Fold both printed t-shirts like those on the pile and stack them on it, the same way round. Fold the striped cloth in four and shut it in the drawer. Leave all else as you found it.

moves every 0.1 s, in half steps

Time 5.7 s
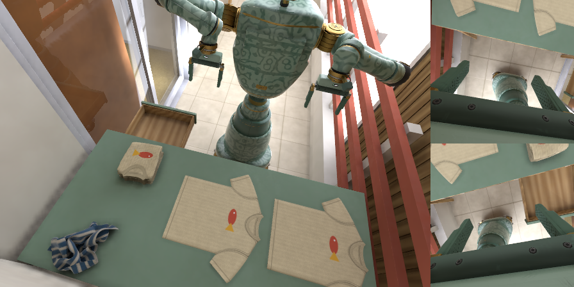C555 R502662437494597475403500526110e458606507 L618662406493597475404500526110e687635432

B507497523
B504498514
B501499506
hold
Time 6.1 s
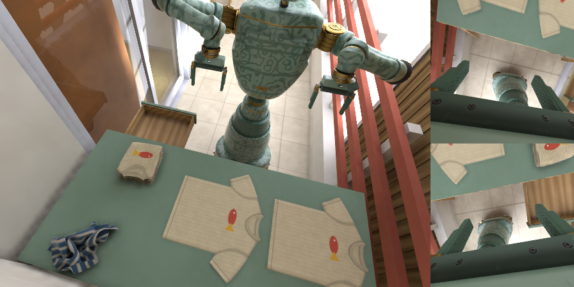C555 R504662432495597475402500522110e458606499 L621662406494597475403500523110e690635435

hold
hold
hold
hold
hold
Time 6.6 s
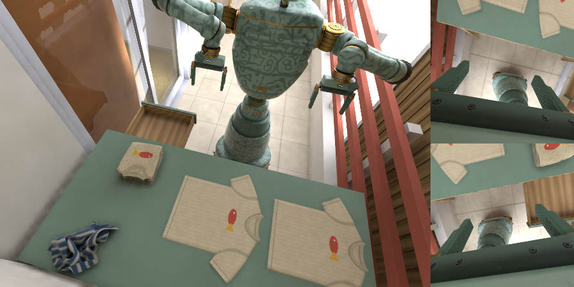C555 R504662432495597475402500522110e458606499 L621662406494597475403500523110e690635435

hold
B502499500
B505499500
B508498499
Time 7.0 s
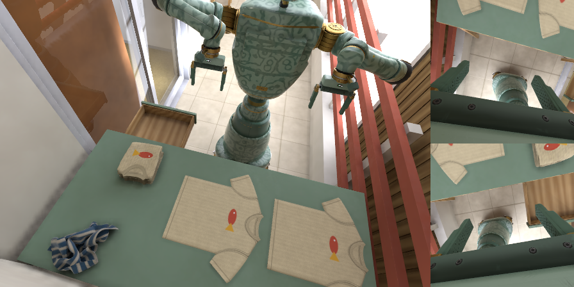C555 R504661432494597475402500522110e457606498 L621662405494597475403500523110e690635434

B511497499
B513496499
B515495499
B518495499
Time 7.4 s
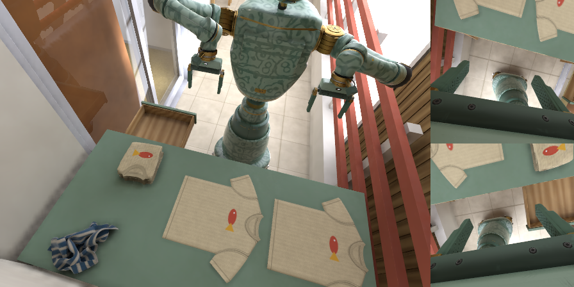C555 R501662427494597475403500523110e455606494 L618662400494597475403500523110e687635429

B521494499
B522494498
B524493498
B526493498
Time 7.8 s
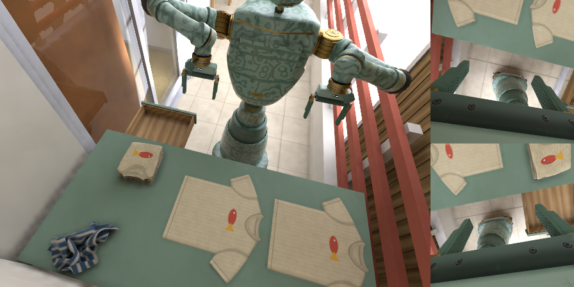C555 R496662418494597475403500523110e450606485 L612662391494597475403500524110e681635420

B527492498
B528492498
B529491498
B529491498
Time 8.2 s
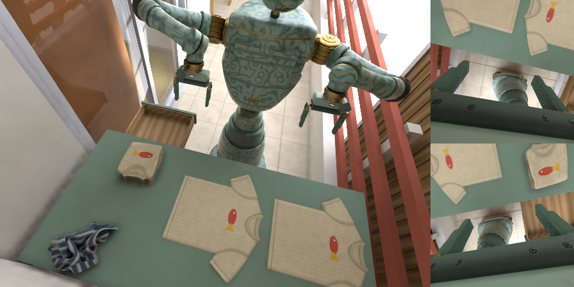C555 R489662408494597475403500524110e443606475 L605662380494597475403500524110e675635408

B529492498
B529492498
B529492498
B529492498
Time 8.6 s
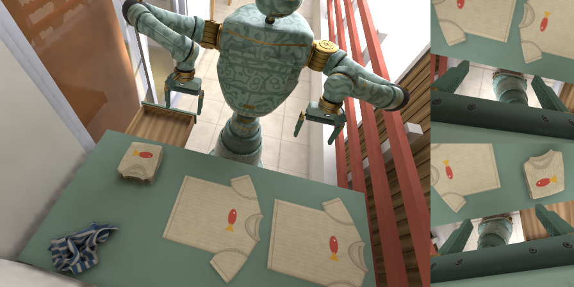C555 R482662397494597475403500524110e437606465 L598662368493597475403500525110e668635396

B528492498
B526492498
B525492498
B524493498
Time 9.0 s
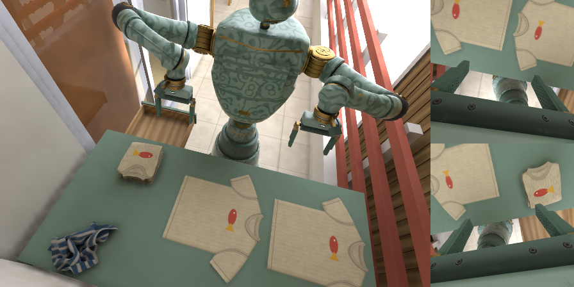C555 R476662388494597475403500525110e430606455 L592662359493597475403500525110e661635385

B522494498
B519495499
B517495499
B515495499
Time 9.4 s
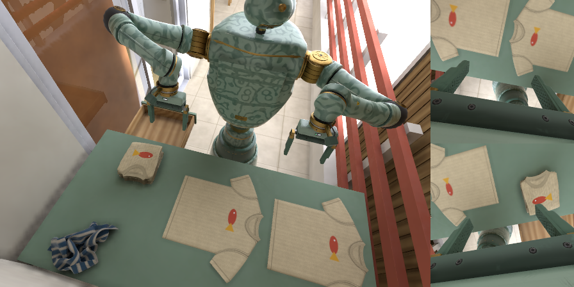C555 R470662379494597475403500525110e426606448 L586662349493597475403500526110e656635377

B513496499
B510497499
B507498499
B504499500
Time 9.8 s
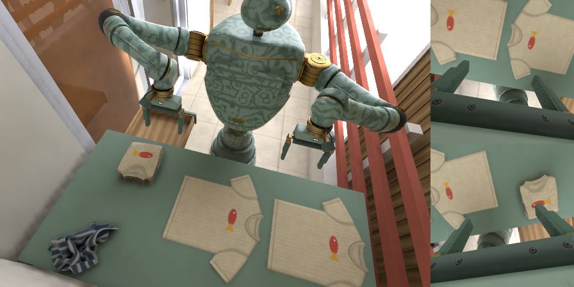C555 R467662376494597475403500525110e423606444 L583662345493597475403500526110e653635372

hold
hold
hold
R500506500e498512497 L500506500e504494502
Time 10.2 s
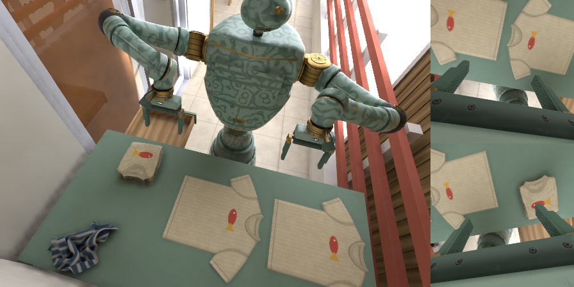C555 R467662375494597475403500525110e423606444 L583662345493597475403500526110e653635372

R500520500e493534493 L500520500e508490504
R500534500e491554489 L500534500e509500503
R499546498e490566488 L499546498e508514502
R499556498e488570486 L499556498e507526500
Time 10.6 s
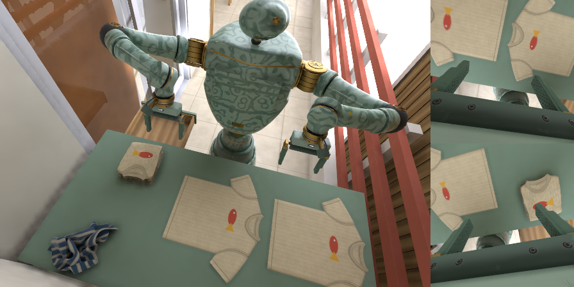C555 R467671375494597475403500525110e421617442 L583671345493597475403500526110e655636373

R500550500e490560488 L500548500e506526498
R501534502e494546492 L501532502e503522498
R501534502e494548492 L501534502502500499500e502526496
R500542500e492556488 L501542502e503532493
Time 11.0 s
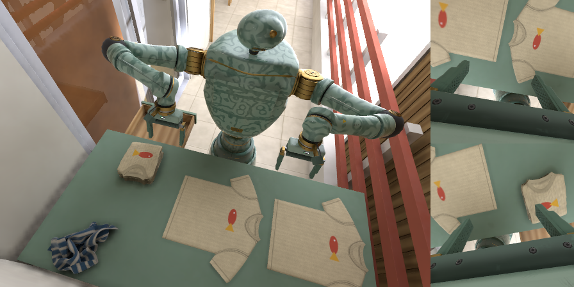C555 R467680375494597475403500525110e419629439 L583680345494597476403500526110e656642372

R500538500e492550491 L500538500500500500500e505528497
R499530503e493544493 L499530503e505522497
R501526504e493544493 L501526504e503520498
R501518502e494540492 L501516502e503516498
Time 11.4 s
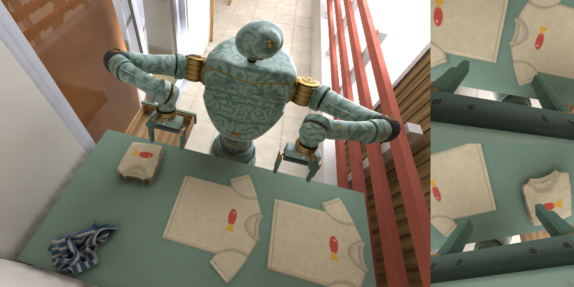C555 R467687375494597475403500525110e417639438 L583687345493597476403500526110e657647372

R501506502e497524495 L501504502e503506501
hold
hold
L499502503500500500500
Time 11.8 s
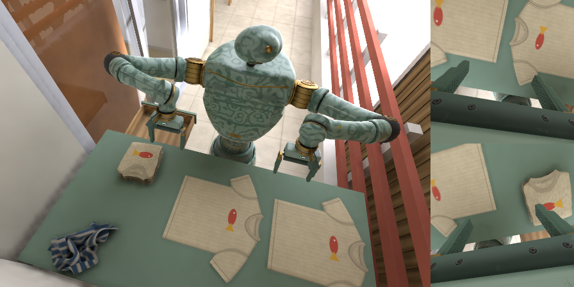C555 R467686376494597475403500525110e417642437 L583686345493597475403500526110e657647372

hold
hold
R504500502501500497500
R509500503501500494500
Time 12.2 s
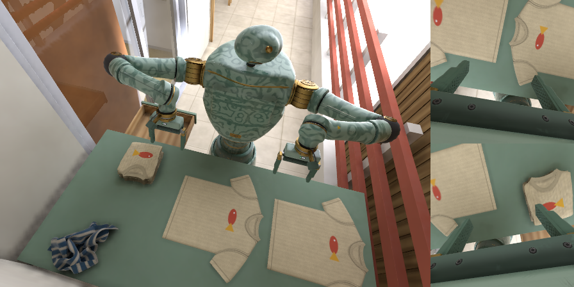C555 R468687376495597476403501525110e417642437 L583687345493597475403500526110e657648372

R515504504503500491500
R521506506503500486500
R530506509504502481500e498504504
R537504512506502477500e497500507
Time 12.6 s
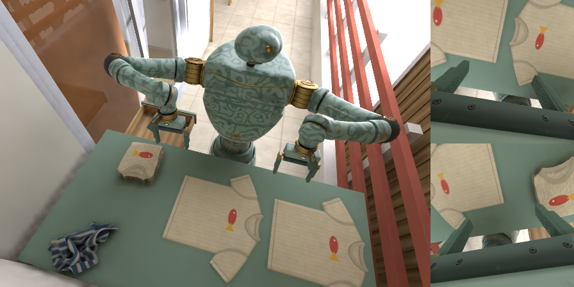C555 R473688377506597478404512526110e417643437 L583687345493597476403500526110e657648372

R544502512507502471500e499504503
R549502513508504466500e498510504
R558496515511506462500e496508505
R563488516515508457500e495512503
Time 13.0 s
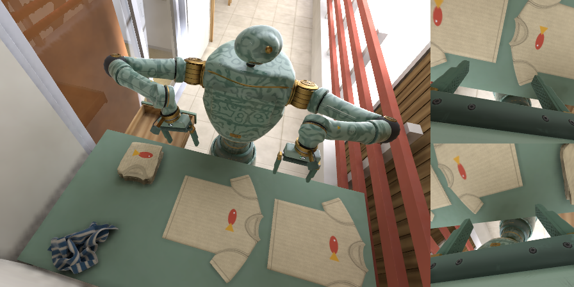C555 R484687380530594485411534532110e416644438 L583687345493597475403500526110e657648371

R568480515516512451500e494514506
R571472513518516447500e494514506
R572460510520520443500e494514509
R568446505522522440500e494516509
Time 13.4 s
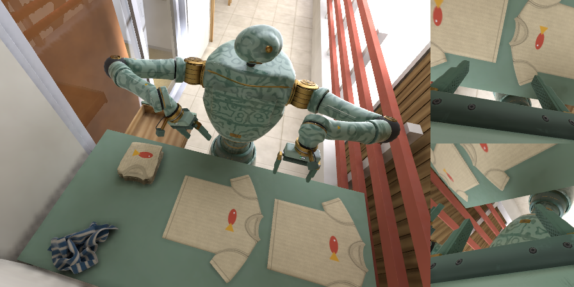C555 R500680382563577491435559549110e415647439 L583687345493597476403500526110e657648371

R564434499526526435500e496520508
R556424490530532432500e494520509
R544416480536536431500e492514510
R528408467539538429500e495514511
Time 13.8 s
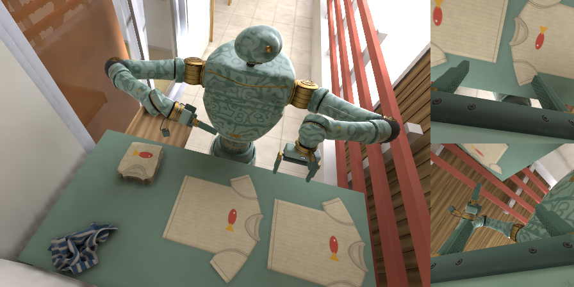C555 R510663379590541485483564575110e414650440 L583687345493597476403500526110e657648371

R511406452544542428500e493520512
R492410441548544428500e495518511
R473418429554546426500e495520511
R453430418560548427500e495518511
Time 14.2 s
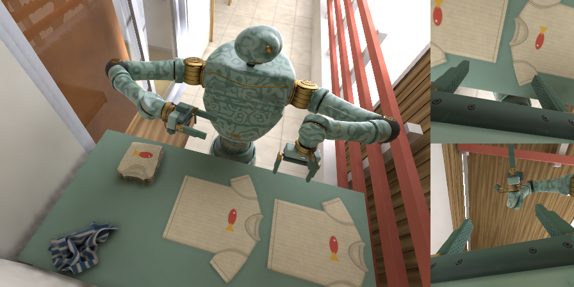C555 R507645365592501462537526589110e413654442 L583687345493597475403500526110e657648371

R438450409565550428500e497516507
R427472404568550429500e496516505
R420498404572550431500
R418526405577550432500
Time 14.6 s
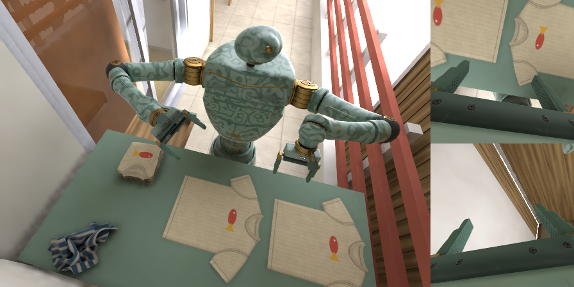C555 R491642344568489427562456565110e413656443 L583687345493597475403500526110e657648371

R425552413581550434500e504508481
R436576425585548437500e507506471
R450594442586548441500e510504465
R463606462584546449500e510500465
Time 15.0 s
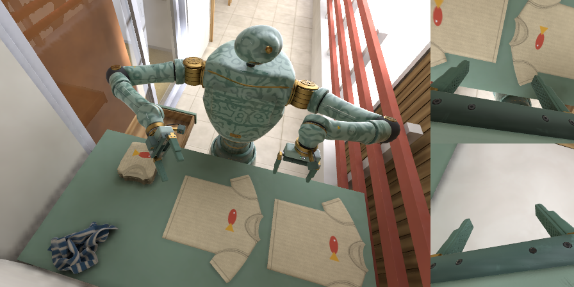C555 R480656330542512410546412509110e414657438 L583687345493597475403500526110e657648371

R477612484581544456500e512502461
R488612503578542463500e514502460
R494608521577540471500e513500462
R501600538572536479500e516496463
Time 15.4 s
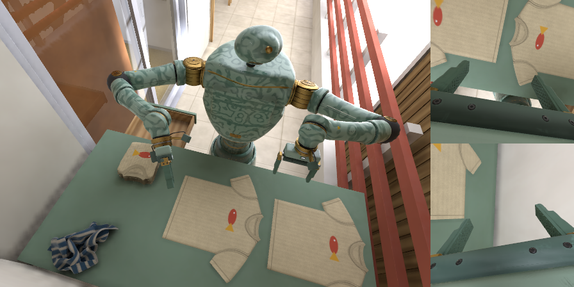C555 R476683331522560423509420440110e417658429 L583687345493597475403500526110e657648371

R504590550568534484500e516498466
R505578559563532490500e515500468
R506564563559528495500e518500466
R507552565555522500500e516500470
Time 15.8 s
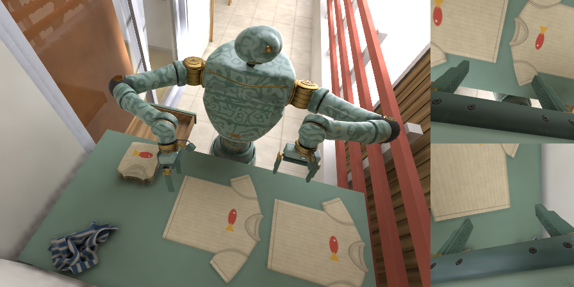C555 R478699344514587453487455412110e420658423 L583687345493597476403500526110e657648371

R508540562550518503500e518500469
R505532559544516505500e517502472
R504524553538514506500e513498480
R502516547532510508500e514500478
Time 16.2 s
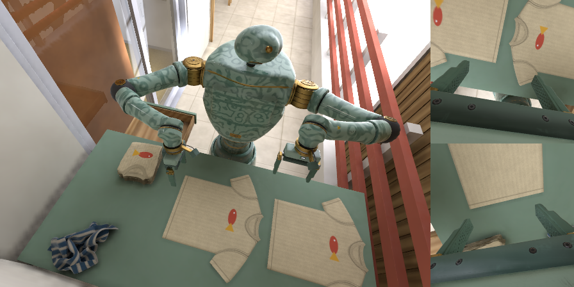C555 R479706356506598481477483404110e423658417 L583687345493597475403500526110e657648371

R502508542526506507500e512502482
R502506535523504506500e508498487
R500504526519504507500e508498487
R502502521513504506500e506500491
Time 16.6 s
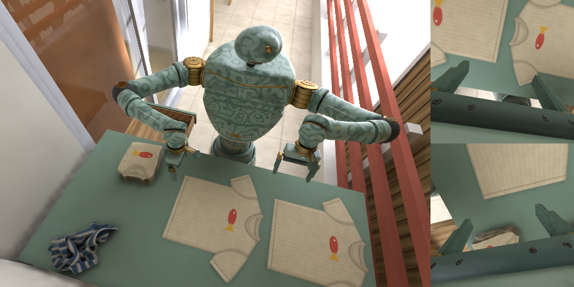C555 R479707363501600497475497403110e425658414 L583687345493597476403500526110e657648371

R501502516509502503500e504500495
R499500510e504502495
R501500504503500501500
hold
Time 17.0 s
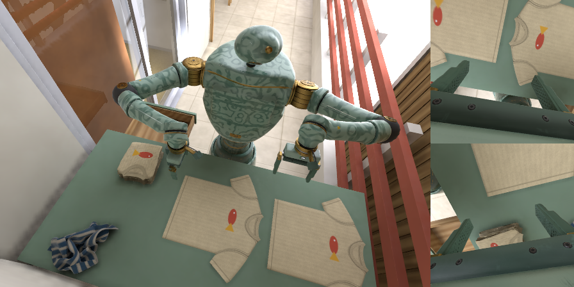C555 R479707365500600500474500403110e426658413 L583687345493597476403500526110e657648371

R500498500
hold
R498500501500500500460 L501500502500500500460
R500502500500500500460 L497506499500506500460
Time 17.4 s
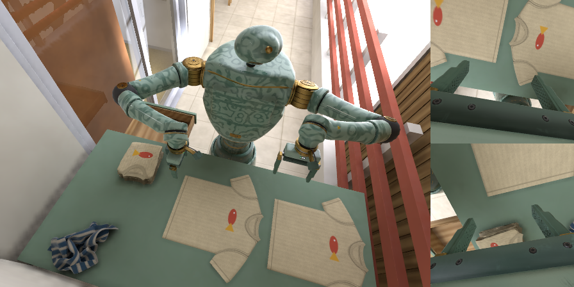C555 R479707365500600500474500403083e426658413 L583687345493597476404500526110e657648372

R500506500500500500460 L493514500501516497460
R500512500500500500485 L487522499502524496500
R500516500 L483530499502530496500
R500518500 L480532499502532496500
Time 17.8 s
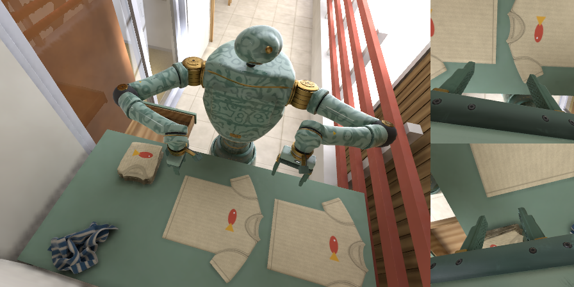C555 R479710364500600500474500403055e426660413 L581692345492597478409502542092e655651370

R500518500 L480534499504534495463
R500518500 L482534498503534493500
R500518500 L482534498501534494500
R501518502 L483532499502534496500
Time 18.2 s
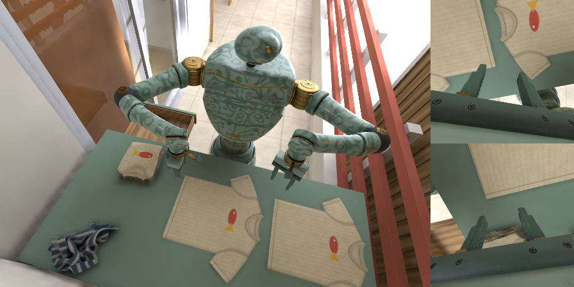C555 R479714364500600500474500403055e426662413 L576699344491598482423504564055e652656366

R502518499498500501500 L483532499504534495500
R502518499 L482532498504534495500
R500518500 L482534498502534496500
R500518500 L483534499501532494500
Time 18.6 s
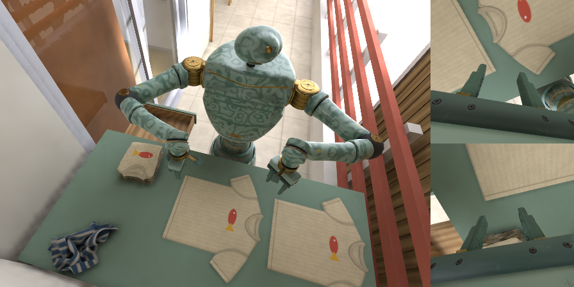C555 R479718364500600500474500403055e426665413 L572707343491599487442505581055e648661363

R500518500 L483534499503532493500
R500516500 L482532498504534495500
R500516500 L483532497502534496500
R500518500 L483534499501534494500
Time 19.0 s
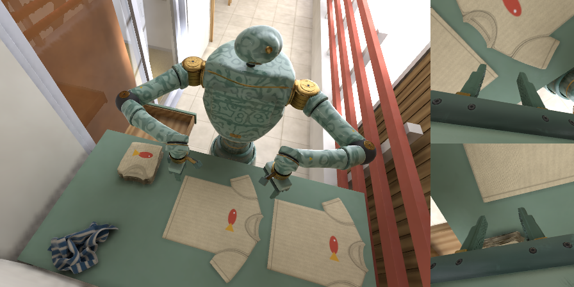C555 R479722364500600500474500403055e426667413 L568715343492599492467505594055e644666361

R500518500 L483534499503534493500
R500518500 L483532499504534495500
R500518500 L484532498502534496500
R502518499 L484534498502534496500
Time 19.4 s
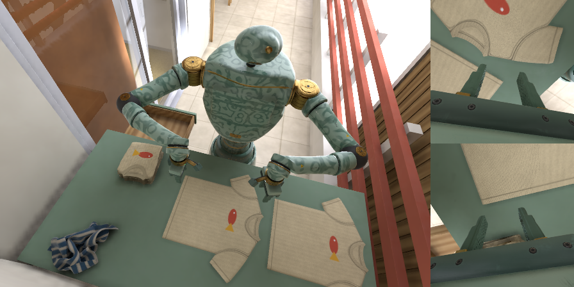C555 R479727363500600500474500403055e426670413 L564723342495600496493503600055e639672358

R502518499 L483534499502534496500
R500518500 L482532498503532493500
R500516500 L483532497503532493500
R500514500 L486528497502528496500
